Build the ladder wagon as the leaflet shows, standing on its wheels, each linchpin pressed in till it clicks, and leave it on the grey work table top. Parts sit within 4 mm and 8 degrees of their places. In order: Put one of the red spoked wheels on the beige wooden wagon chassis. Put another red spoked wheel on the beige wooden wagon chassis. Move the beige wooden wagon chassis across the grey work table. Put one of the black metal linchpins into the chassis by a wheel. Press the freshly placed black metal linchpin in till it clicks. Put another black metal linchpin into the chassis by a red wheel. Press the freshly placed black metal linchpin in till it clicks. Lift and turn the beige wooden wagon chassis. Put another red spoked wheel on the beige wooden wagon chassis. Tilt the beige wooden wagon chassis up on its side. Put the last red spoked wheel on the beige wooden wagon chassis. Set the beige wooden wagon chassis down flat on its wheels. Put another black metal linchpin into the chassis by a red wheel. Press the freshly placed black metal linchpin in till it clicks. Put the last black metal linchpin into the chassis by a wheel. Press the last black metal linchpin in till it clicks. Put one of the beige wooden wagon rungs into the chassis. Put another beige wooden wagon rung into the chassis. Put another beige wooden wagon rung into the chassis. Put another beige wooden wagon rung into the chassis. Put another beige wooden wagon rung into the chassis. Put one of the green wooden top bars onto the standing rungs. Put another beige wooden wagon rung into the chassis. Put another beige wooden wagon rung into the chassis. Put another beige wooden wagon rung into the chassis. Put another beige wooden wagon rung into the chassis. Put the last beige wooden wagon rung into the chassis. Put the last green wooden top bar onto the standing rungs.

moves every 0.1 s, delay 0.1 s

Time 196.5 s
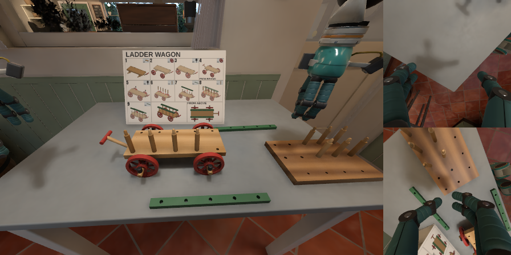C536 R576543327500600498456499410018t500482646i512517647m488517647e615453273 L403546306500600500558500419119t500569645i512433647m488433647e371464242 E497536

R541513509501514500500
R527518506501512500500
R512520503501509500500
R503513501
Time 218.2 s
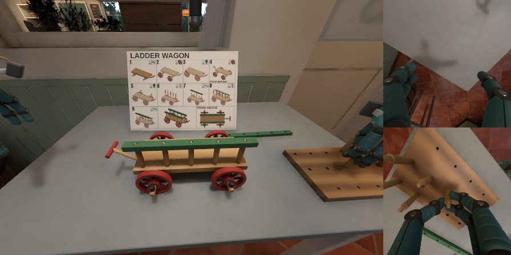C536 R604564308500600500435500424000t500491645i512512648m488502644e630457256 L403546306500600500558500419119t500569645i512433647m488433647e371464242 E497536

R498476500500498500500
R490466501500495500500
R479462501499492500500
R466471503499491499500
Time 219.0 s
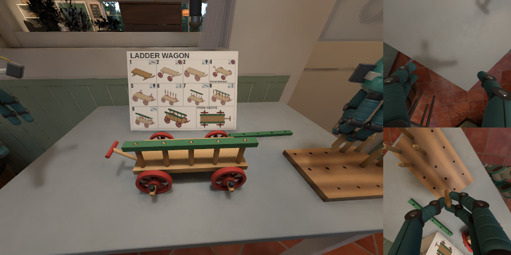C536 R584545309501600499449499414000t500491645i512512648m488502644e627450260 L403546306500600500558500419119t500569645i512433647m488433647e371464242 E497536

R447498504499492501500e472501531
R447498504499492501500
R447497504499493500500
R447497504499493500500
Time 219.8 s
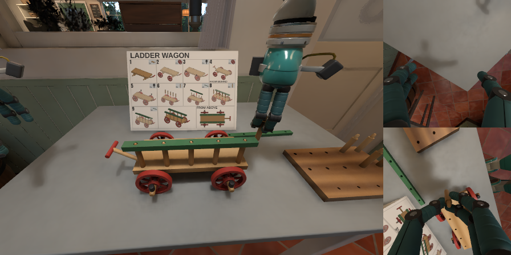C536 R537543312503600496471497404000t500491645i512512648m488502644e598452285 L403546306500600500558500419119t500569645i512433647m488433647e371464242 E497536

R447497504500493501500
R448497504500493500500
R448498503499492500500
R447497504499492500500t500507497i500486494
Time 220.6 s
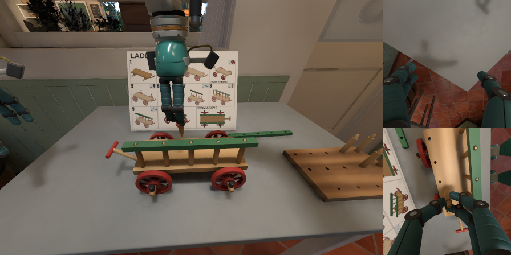C536 R490541315504600494494495400000t500491645i512512648m488502644e555459294 L403546306500600500558500419119t500569645i512433647m488433647e371464242 E497536

R455507504500492500500
R471515503500493500500
R487520501500495501500
R496513501
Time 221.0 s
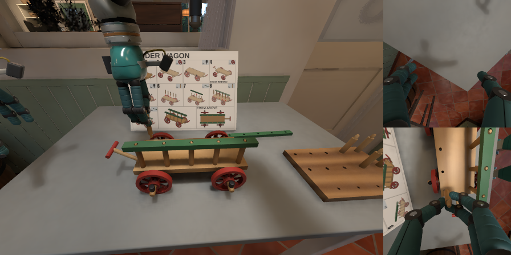C536 R472544316505600493505493400000t500491645i512512648m488502644e535466290 L403546306500600500558500419119t500569645i512433647m488433647e371464242 E497536

R500504501501499500500
hold
hold
hold
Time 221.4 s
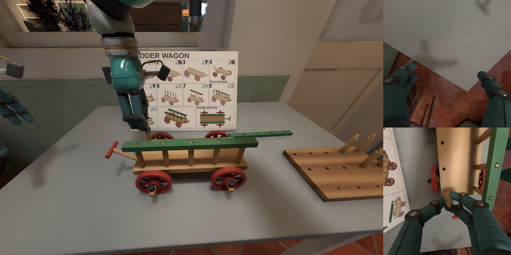C536 R471547316505600493508493401000t500491645i512512648m488502644e533468289 L403546306500600500558500419119t500569645i512433647m488433647e371464242 E497536

R500502502500501501500
R500503503500501502500
R501504502500500502500
R501505501
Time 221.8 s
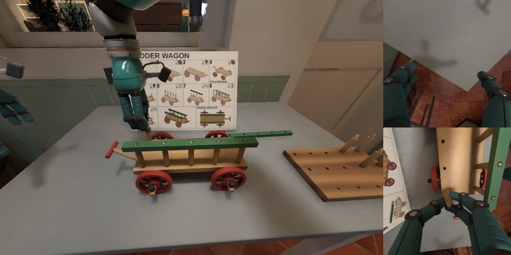C536 R471548317504600493507493400000t500491645i512512648m488502644e534469289 L403546306500600500558500419119t500569645i512433647m488433647e371464242 E497536

R500506500
R500505500
R500505500
R500505500
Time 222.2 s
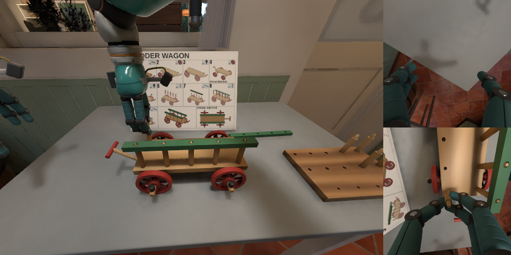C536 R471550317503600493508493401000t500491645i512512648m488502644e534470289 L403546306500600500558500419119t500569645i512433647m488433647e371464242 E497536

R500503500
R500501500
hold
hold
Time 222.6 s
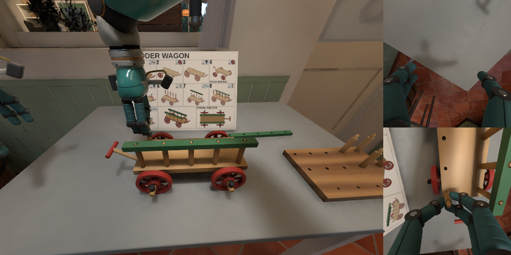C536 R471552317503600494508493401000t500491645i512512648m488502644e534471289 L403546306500600500558500419119t500569645i512433647m488433647e371464242 E497536

Rt500503499i500493498
R500500500t500499500i500499500
Rt500499500i500501500m500502500
Rt500497500i500503500m500503501
Rt500497499i500504499m500505500
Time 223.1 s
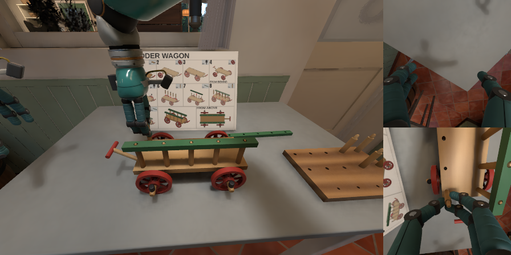C536 R471551317503600493508493401001t500489646i512513648m488502644e534471289 L403546306500600500558500419119t500569645i512433647m488433647e371464242 E497536

Rt500493500i500506499m500510501
Ri500504499m500510501
Ri500501499m500509502
R500498500
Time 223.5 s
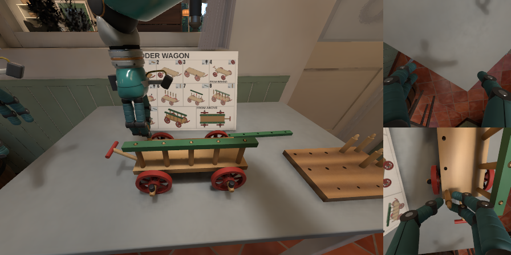C536 R471552317503600494508493401014t500483645i512518647m488511645e534471289 L403546306500600500558500419119t500569645i512433647m488433647e371464242 E497536

R500488500m500503501
R500476500
R504468501500502500500
R512468500500504500500
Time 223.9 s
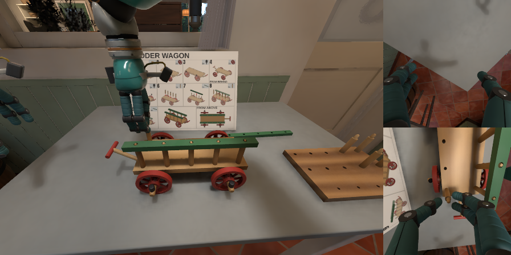C536 R471546317503600494507494400018t500482646i512517646m488516646e535468290 L403546306500600500558500419119t500569645i512433647m488433647e371464242 E497536

R529479501500507500500
R546493501500508500500
R553501501500508500500
R554503501500507500500
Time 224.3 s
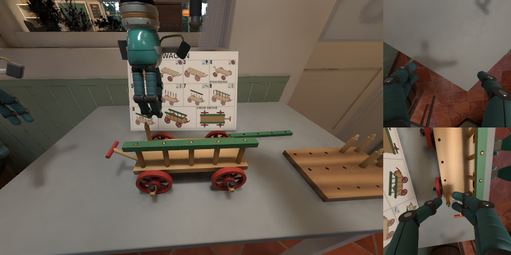C536 R483537318502600494498494400018t500482646i512517646m488516646e549459293 L403546306500600500558500419119t500569645i512433647m488433647e371464242 E497536

R553503501500507499500
R553503501500508499500e546490496
R553503502500508500500
R554504502500507500500
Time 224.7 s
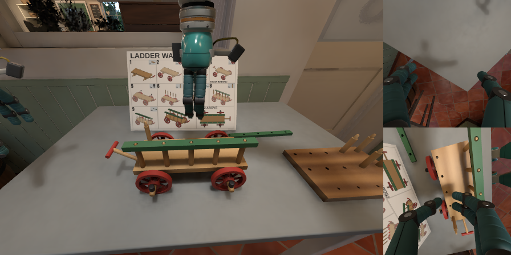C536 R507538318502600495487495401018t500482646i512517646m488516646e572455293 L403546306500600500558500419119t500569645i512433647m488433647e371464242 E497536

R554503501501507499500
R553503501501508499500
R553504501500508500500
R554504502500507500500
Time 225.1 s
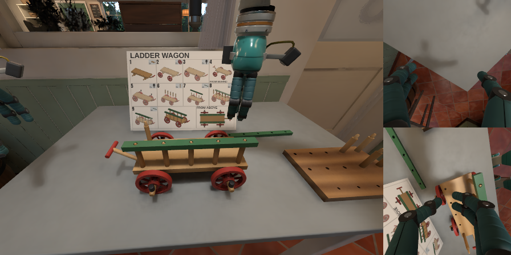C536 R531539319501600496475497403018t500482646i512517646m488516646e591453288 L403546306500600500558500419119t500569645i512433647m488433647e371464242 E497536

R554503502500507500500e535496480
R553503501501507500500
R553503501501508499500
R553503501500508499500
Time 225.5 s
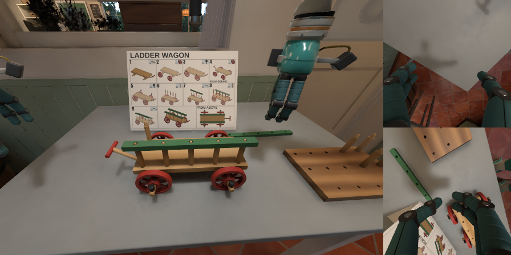C536 R555541320500600497464497407018t500482646i512517646m488516646e608452279 L403546306500600500558500419119t500569645i512433647m488433647e371464242 E497536

R554503502500508500500
R554503502501507500500
R554504501501507499500
R553503501501508499500e517498479
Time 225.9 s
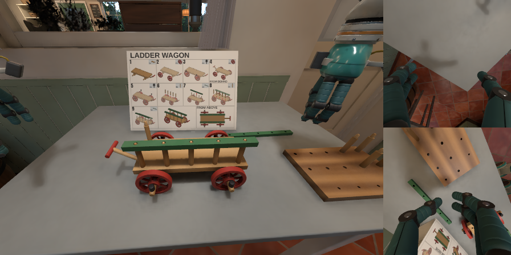C536 R578542321500600497454498411018t500482646i512517646m488516646e620452268 L403545306500600500558500419119t500569645i512433647m488433647e371464242 E497536

R553503501501508500500e514498481
R553504501501507500500
R551508501500507499500
R546512501501508499500
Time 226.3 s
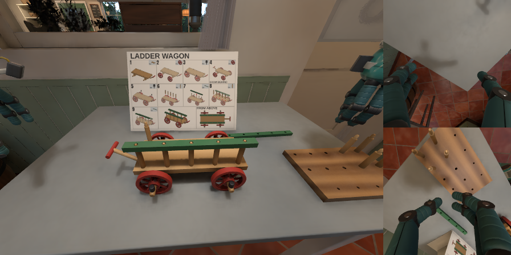C536 R602544322500600499444499417018t500482646i512517646m488516646e627453260 L403546306500600500558500419119t500569645i512433647m488433647e371464242 E497536

R530517501501507500500
R514520500501505500500
R504513500
R501504500
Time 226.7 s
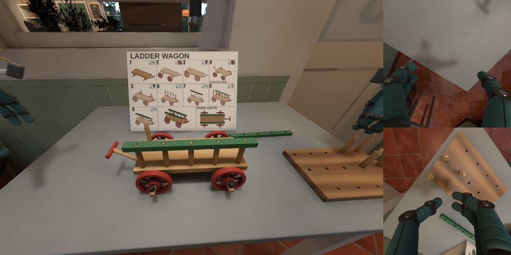C536 R616552322499600500436499424018t500482646i512517646m488516646e629457258 L403546306500600500558500419119t500569645i512433647m488433647e371464242 E497536

hold
hold
R499508500
R499516500
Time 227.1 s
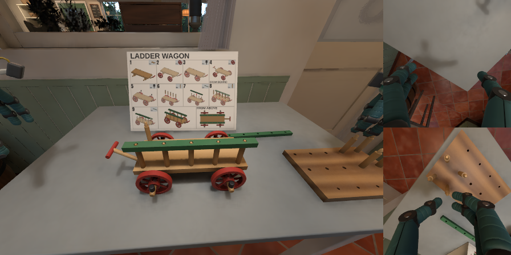C536 R616553322500600500435500424018t500482646i512517646m488516646e629457258 L403546306500600500558500419119t500569645i512433647m488433647e371464242 E497536

R499519500
R500519500
R500517501
R500515500t500504500i500496500m500497500
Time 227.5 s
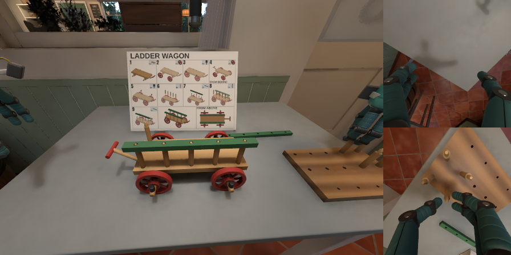C536 R616561322500600500435500424018t500482646i512517646m488516646e628461260 L403546306500600500558500419119t500569645i512433647m488433647e371464242 E497536

R500509500t500505500i500495500m500496500
Rt500505500m500496500
R500501500t500505500i500495500m500496500
Rt500505500i500495500m500496500
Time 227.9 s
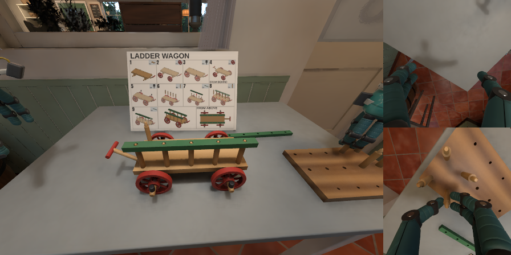C536 R615565322500600500435500424009t500487646i512513647m488513646e627463261 L403546306500600500558500419119t500569645i512433647m488433647e371464242 E497536

R500500500t500501500i500498500m500496500
Ri500500499m500496500
Ri500500499m500496500
Rm500496500
